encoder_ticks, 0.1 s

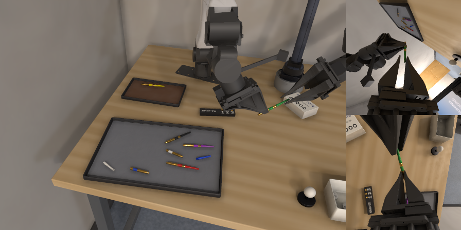R joints 26 8 108 49 62 87, 325 -35 921, 1 53 -85, 84 46 30, 6. L joints 50 -24 150 -18 96 35, 289 10 944, 68 -67 -30, 47 71 -52, 15. Camera 958 12 1398, -69 -33 -64, -43 90 0
2348,2134,3273,2605,2750,3039,6,2621,1772,3750,1846,3135,2444,15

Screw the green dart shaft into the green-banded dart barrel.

2348,2134,3273,2605,2750,3039,1,2621,1772,3750,1874,3180,2695,15
